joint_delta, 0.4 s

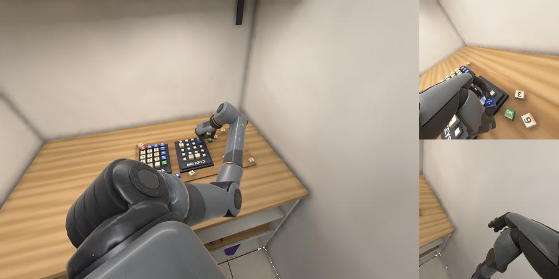R joints 95 68 -53 136 85 -98 89, 450 -55 408, 0 1 -100, 100 -1 0, 96, tips 17 -13 122, 29 106 123, 6 107 125, -18 107 121. L joints 41 -2 52 74 -64 -93 96, 492 554 63, 17 11 -98, 70 -72 4, 6, tips 16 -30 107, 25 -61 109, 6 -44 65, -13 -41 57. Torso joints 666. Base. Head 50 42. Camera 105 63 608, 48 57 -67, 76 -65 0

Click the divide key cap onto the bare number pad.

R499501500500500501500500 L315530433721803620051494t504483492i498518488m500500499r500500499 B500500500
